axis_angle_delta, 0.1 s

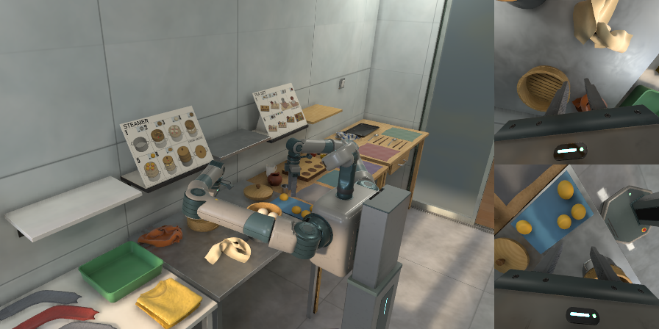R 486 -268 170, -1 1 -100, -73 68 1, 70. L 677 162 129, 13 11 -99, -52 85 3, 40. Base. Camera -549 1257 1126, 61 -68 -40, -74 -67 1

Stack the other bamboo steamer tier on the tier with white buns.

right position: 0.5 -4.1 -3.1; rotation: -0.99 -0.12 -0.10 0.4
left position: 2.2 -1.2 -2.1; rotation: 0.15 -0.30 0.94 9.0
base: 0.0 0.0 0.0
